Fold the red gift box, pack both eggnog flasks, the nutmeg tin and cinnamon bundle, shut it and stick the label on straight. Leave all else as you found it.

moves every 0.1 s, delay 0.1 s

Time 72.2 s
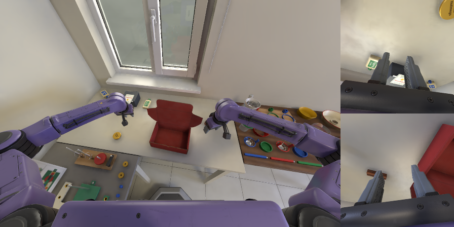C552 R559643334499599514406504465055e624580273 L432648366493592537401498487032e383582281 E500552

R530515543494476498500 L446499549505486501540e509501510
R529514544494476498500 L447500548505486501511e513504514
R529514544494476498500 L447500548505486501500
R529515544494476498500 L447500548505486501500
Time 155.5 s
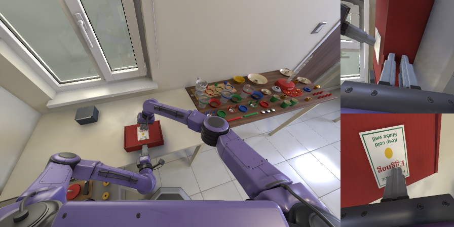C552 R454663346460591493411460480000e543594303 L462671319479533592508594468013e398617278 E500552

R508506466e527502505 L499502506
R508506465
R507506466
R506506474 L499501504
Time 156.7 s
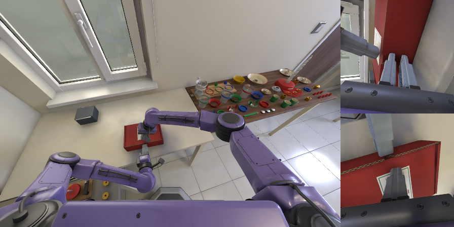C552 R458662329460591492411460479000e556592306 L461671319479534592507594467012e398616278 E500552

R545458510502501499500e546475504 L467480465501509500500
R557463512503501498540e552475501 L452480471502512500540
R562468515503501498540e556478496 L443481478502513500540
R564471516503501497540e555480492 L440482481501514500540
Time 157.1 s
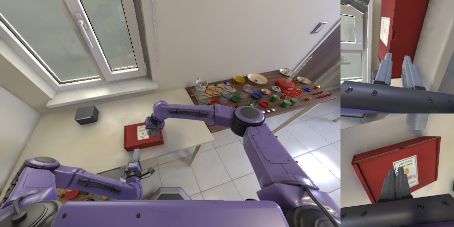C552 R472650332461592495410461480021e569585308 L450665309489533594504595468038e386609271 E500552

R564471517503501497540e554481488 L440482481501514500540
R565471516503501497540e552481485 L441482480502514500531
R566471516504501498520e550483482 L441483479502513500500e479433394
R555476513503501498500e540487483 L451487482501511500500e493447411
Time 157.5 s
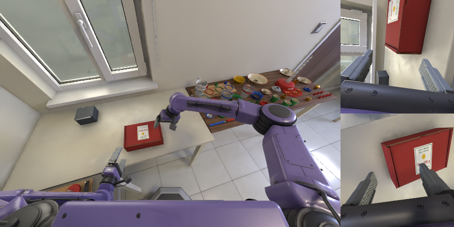C552 R490642337463593498409464479085e586579304 L433659304502531595500595469094e369587247 E500552

R535484508 L468492488
R516494504
hold
hold
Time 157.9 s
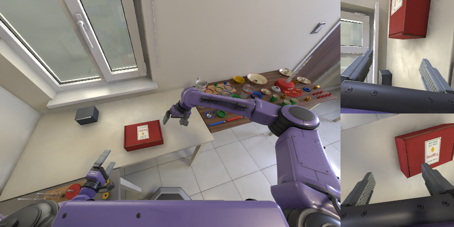C552 R504636341465594501408466479094e596576300 L421656300511531595497595470094e367574225 E500552

hold
R501499499 L500500499
hold
L500500499
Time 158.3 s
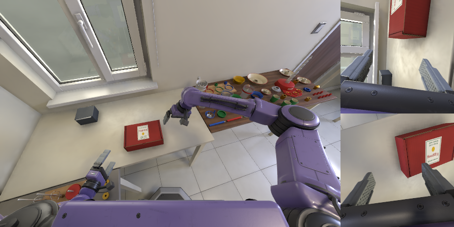C552 R504636341465594501408466479094e597576300 L420656299511531595497595470094e367574225 E500552

R501500500 L500500499
hold
R501499499
hold
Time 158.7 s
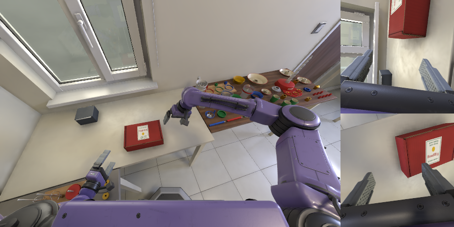C552 R504636340465594501408466479094e597575300 L421656299511531595497595470094e367574224 E500552

hold
hold
hold
hold
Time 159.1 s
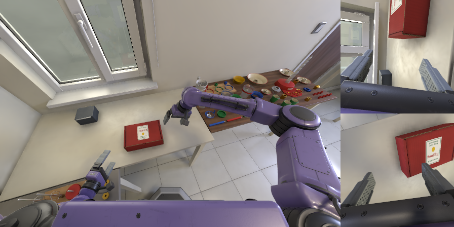C552 R504636340465594501408466479094e597575300 L421656299511531595497595470094e367574224 E500552

hold
hold
hold
hold
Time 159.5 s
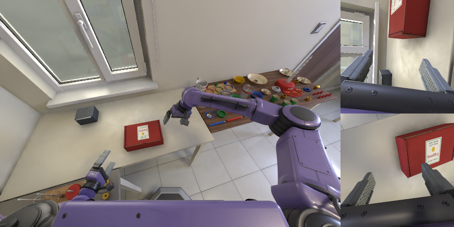C552 R504636340465594501408466479094e597575300 L420656299511531595497595470094e367574224 E500552

done
